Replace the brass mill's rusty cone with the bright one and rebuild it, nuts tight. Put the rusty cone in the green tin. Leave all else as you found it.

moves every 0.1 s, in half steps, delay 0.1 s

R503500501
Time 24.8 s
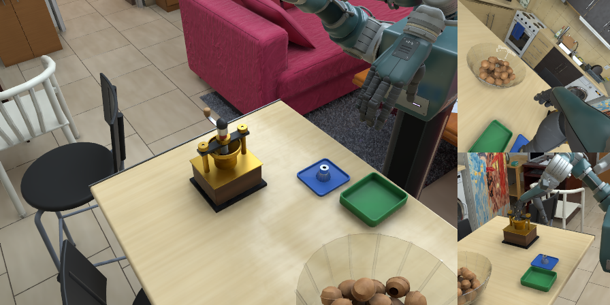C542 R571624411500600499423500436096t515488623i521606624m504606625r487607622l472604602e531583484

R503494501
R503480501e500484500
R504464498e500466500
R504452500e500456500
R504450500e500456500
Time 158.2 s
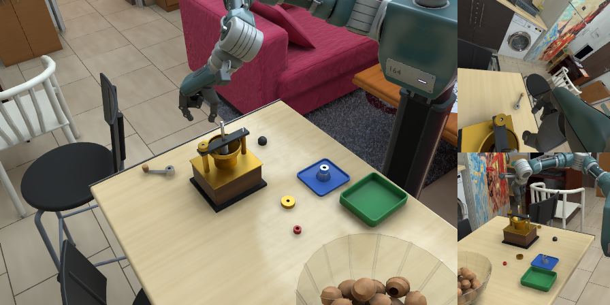C542 R472645441500600500403500524022t515521624i515572625m506544574r490540566l479539560e504596521

R509508441501522502500
R507520462500514500500
R505526482498506501500
R505520496
R504512500
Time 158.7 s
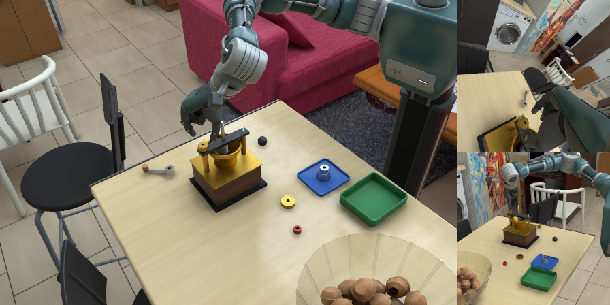C542 R473649431500600500407500538022t515521624i515572625m506544574r490540566l479539560e505596504

hold
hold
hold
R502502499t500503500i500497500
R500506500t501511498i501489498m500500498r500500498l500500499
R501510502t500504499i500496499m500499500r500501500l500499500
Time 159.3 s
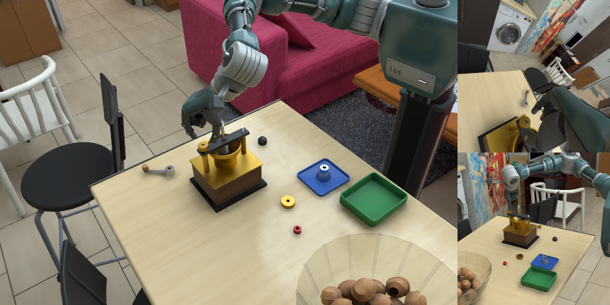C542 R473651431500600500407500538019t515523624i515571625m506544574r490540566l479539560e504597504

R499510503t500498500i500502500m500500501r500500501
R501510502r500500501l500500501
R501510502t500497501
R503510501
R502510499
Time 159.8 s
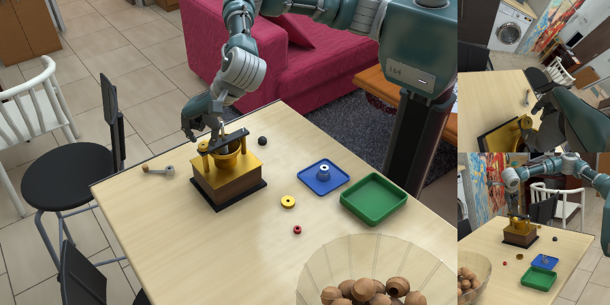C542 R473654431500600500407500538019t515524624i515570625m506544575r490540566l478539560e504599504

R504510498
R504510500t500501500
R504510500t500505500i500496500
R503508501
R502504499t500505500
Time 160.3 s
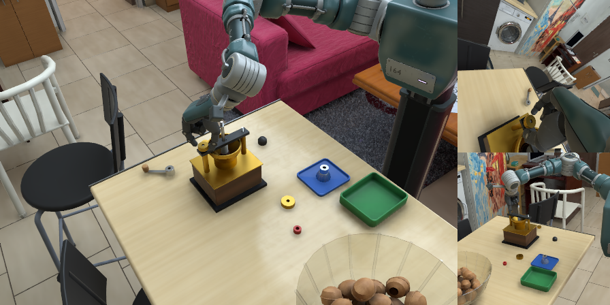C542 R473657431500600500407500538015t515526624i515568625m506544575r490540566l478539560e504600504

Rt500504500i500496500
Rt500499500
Rt500500499i499500500
Rt501512497i501490497m500500498r500500499l501500498
Rt502524493i503480493m500500497r500500497l501500497
R504500500500498500500t503529489i505473489m500500497
R503498501500492500500m500500497r500500497l501500497e502492504
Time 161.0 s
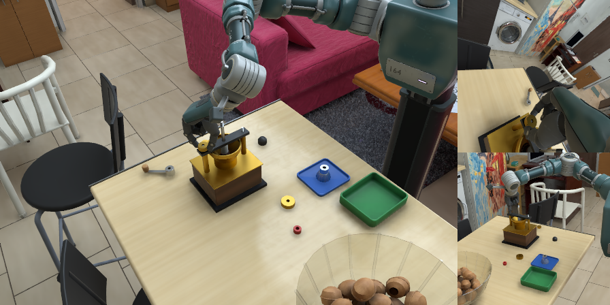C542 R473657431500600500407500537009t515531624i515564625m506544572r490540564l479539558e503600504

R503498501500484500500t502528489i505473489m500500497r500500497e500494511
R503498501500476500500m500500497r500500497l500500498
R503500501500468500500m500500497r500500497l500500498
R503500501500458500500m500500497r500500497l500500498
R503500501500448500500
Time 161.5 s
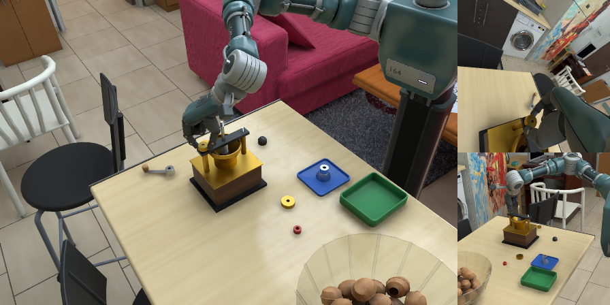C542 R473657431500600500402500518008t515531624i515564625m507544568r491540560l479539554e503600508

R500500500500434500500m500500497r499501498l500501498e497506556
R500500500500422500500
R500500500500410500500
R500500500499402498500m500501498r500501499l500501499
R500500500499404498500e502528558
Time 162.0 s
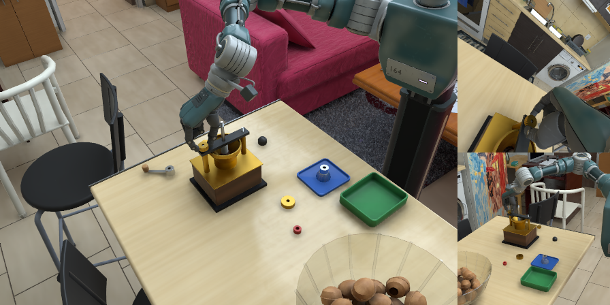C542 R473657431500600501413501452008t515531624i515563625m507544564r490541557l479540552e502603524

R500500500497408499500
R502500499497410499500t503529488r500501499l500501499
R501500497497412499500
R501500497498412501500
R503500497500408500500e488556464
